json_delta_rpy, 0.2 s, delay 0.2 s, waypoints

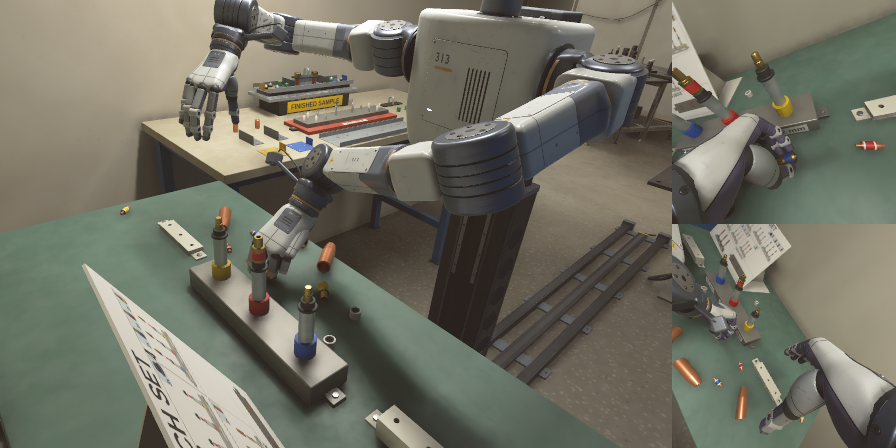R 465 -302 231, 0 0 -100, 86 50 0, 96, tips 15 -12 123, 21 106 124, 4 106 125, -13 107 122, -28 104 102. L 499 -99 17, 8 -23 -97, -95 -32 0, 13, tips 15 -31 124, 24 -59 126, 6 -60 125, -10 -41 61, -21 -40 55. Base. Camera 879 488 502, -60 -64 -48, -75 66 7

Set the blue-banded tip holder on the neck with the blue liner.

{"right": {"position": {"x": -0.1, "y": 0.0, "z": 0.0}, "rotation": {"roll": 0.0, "pitch": 0.0, "yaw": -0.2}, "thumb": {"thumb_x": -0.1, "thumb_y": 0.1, "thumb_z": 0.0}, "index": {"index_x": 0.0, "index_y": -0.1, "index_z": 0.0}, "middle": {"middle_x": 0.0, "middle_y": -0.1, "middle_z": 0.0}, "ring": {"ring_x": 0.0, "ring_y": -0.1, "ring_z": 0.0}, "little": {"little_x": 0.0, "little_y": -0.1, "little_z": 0.1}}, "left": {"position": {"x": 0.0, "y": 0.2, "z": 8.1}, "grip": 0.00, "thumb": {"thumb_x": 1.2, "thumb_y": -15.8, "thumb_z": -4.6}, "index": {"index_x": -2.0, "index_y": 9.6, "index_z": -3.1}, "middle": {"middle_x": -0.4, "middle_y": 8.5, "middle_z": -4.1}, "ring": {"ring_x": 0.0, "ring_y": 0.0, "ring_z": -3.6}, "little": {"little_x": -0.4, "little_y": -1.0, "little_z": -2.6}}, "base": {"forward": 0.4, "left": -0.6, "turn_left": 0.0}}
